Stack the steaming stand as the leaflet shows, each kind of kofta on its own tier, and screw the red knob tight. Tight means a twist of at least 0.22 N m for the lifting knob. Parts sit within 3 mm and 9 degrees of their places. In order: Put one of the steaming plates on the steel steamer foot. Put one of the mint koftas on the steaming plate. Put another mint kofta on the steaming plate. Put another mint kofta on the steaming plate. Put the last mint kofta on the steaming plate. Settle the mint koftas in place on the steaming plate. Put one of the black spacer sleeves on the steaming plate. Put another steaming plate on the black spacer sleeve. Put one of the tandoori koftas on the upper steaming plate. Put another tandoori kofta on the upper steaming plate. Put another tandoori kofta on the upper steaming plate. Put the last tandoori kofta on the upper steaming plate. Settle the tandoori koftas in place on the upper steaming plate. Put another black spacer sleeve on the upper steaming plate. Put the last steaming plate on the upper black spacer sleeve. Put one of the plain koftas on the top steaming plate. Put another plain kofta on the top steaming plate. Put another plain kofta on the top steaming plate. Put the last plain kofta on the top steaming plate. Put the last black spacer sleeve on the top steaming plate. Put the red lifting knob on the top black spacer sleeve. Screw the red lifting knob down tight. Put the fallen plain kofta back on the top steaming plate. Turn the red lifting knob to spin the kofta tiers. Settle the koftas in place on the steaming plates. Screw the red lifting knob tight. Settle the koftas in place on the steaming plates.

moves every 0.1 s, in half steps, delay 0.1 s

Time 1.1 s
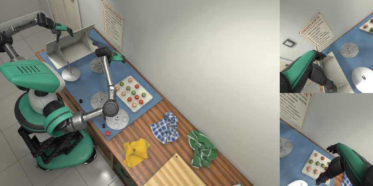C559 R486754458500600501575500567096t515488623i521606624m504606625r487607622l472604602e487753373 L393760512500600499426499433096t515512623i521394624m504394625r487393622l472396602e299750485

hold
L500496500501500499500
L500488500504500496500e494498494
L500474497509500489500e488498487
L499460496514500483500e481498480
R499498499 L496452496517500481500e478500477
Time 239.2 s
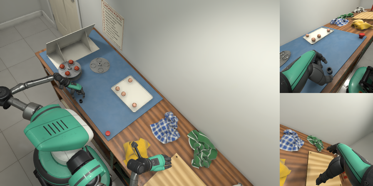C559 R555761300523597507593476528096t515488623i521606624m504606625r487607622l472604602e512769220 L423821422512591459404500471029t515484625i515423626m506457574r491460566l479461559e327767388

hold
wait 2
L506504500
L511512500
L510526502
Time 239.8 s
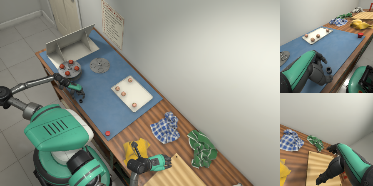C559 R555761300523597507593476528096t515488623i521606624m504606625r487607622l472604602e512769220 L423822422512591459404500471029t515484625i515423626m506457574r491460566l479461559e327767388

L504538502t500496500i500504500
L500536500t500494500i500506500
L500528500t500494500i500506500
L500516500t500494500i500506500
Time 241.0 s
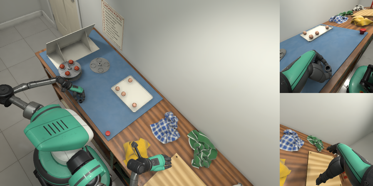C559 R555761300523597507593476528096t515488623i521606624m504606625r487607622l472604602e512769220 L425830422512591459404500471011t515473625i515436626m506457574r491460566l479461559e328767391

Lm500500497r500500497
Lt501486497i502513496m500500497r500500497l501499498
L499490501t500491498i501508498m500500497l501499498
L497472503500498500500m500500497r500500497l501499498e496506490
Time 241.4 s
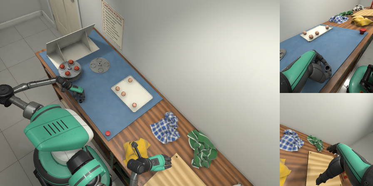C559 R555761300523597507593476528096t515488623i521606624m504606625r487607622l472604602e512769220 L425830422512591459404500471010t515471624i515437625m507456570r491460562l479461556e328767391

L490448515500496500500m500500497r499500497l500500498
L479426534500490500500t501491498m500500497l500500498
L465418559500484500500t501490497i502510497m500500497r500499498l500500498
L453420581500480500500t501488497i502511497m500500497l500499498
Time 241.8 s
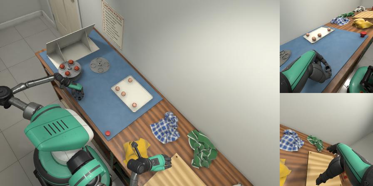C559 R555761300523597507593476528096t515488623i521606624m504606625r487607622l472604602e513769220 L423821426513591460405500468010t515472625i515437626m507456567r490460559l479460553e327767388

L447424592499476499500t501487497i502513496r500499499
L450420592499472499500t501486496i502514495m500499498r499499499
L451418591500472500500t501484496i502515495l500499499
L453414590500474500500r500499499
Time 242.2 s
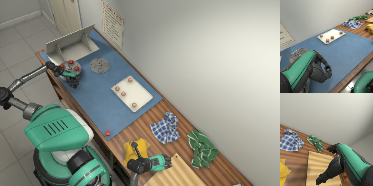C559 R555761301523597507593476528096t515488623i521606624m504606625r487607622l472604602e513769220 L413805443520591463412500453010t515471624i515437626m507456564r490459557l479459552e327767388

L453418592500474500500r500499499
L450424595499474501500
L448434599499476501500
L445442605501476501500
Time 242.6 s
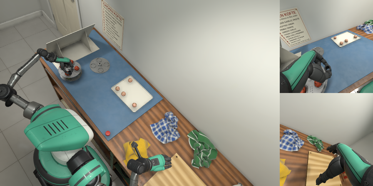C559 R555761300523597507593476528096t515488623i521606624m504606625r487607622l472604602e513769220 L404788462527590467422500437010t515471625i515438625m507455563r490458556l478458551e330765394

L447456604501476501500
L450470598500478500500
L460490580500482500500
L473506559501486501500
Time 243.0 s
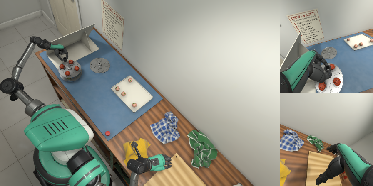C559 R555761300523597507593476528096t515488623i521606624m504606625r487607622l472604602e513769220 L393779482532590471433499426010t515471625i515438625m507455563r490458556l478458551e336765405

L485512534
L494506514501496501500
hold
hold
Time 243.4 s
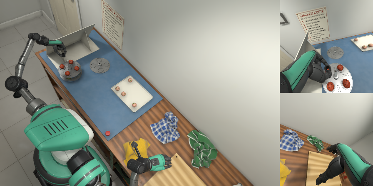C559 R555761301523597507593476528096t515488623i521606624m504606625r487607622l472604602e513769220 L389780491533590473438499421010t515471625i515438625m507455563r490458556l478458551e340766409

hold
hold
L513504490
L523506481
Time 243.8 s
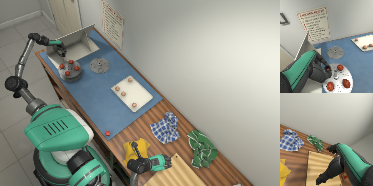C559 R555761300523597507593476528096t515488623i521606624m504606625r487607622l472604602e513769220 L389780491533591473439499421010t515471625i515438625m507455563r490458556l478458551e340766409

L529508475e485502481
L524510479e488504484
L516512488
L504516496
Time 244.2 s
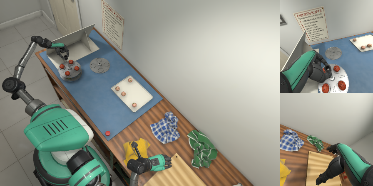C559 R555761300523597507593476528096t515488623i521606624m504606625r487607622l472604602e512769220 L395782486533591474439500421010t515471625i515438625m507455563r490458556l478458551e337766406

L500520500
L499526501
L500542500
L501556499
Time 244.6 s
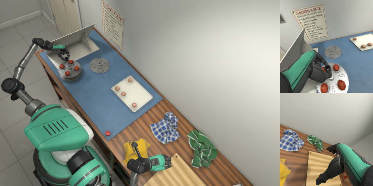C559 R555761300523597507593476528096t515488623i521606624m504606625r487607622l472604602e512769220 L395787486533591474439499421010t515471625i515438625m507455563r490458556l478458551e336766405

L503570500
L499574501
L499566501
L500548500t501488497i502511497r500499500
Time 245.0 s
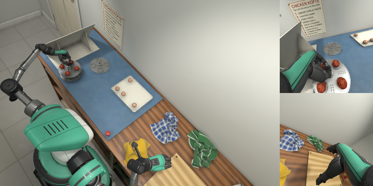C559 R555761300523597507593476528096t515488623i521606624m504606625r487607622l472604602e512769220 L395801486533591473438499421010t515471625i515438625m507455563r490458556l478458551e335766403

L500528500t500496499i500504499
Lt500501500i500499500r500501500
L500502500t500501500i500499500r500501500
Lt500502500i500498500
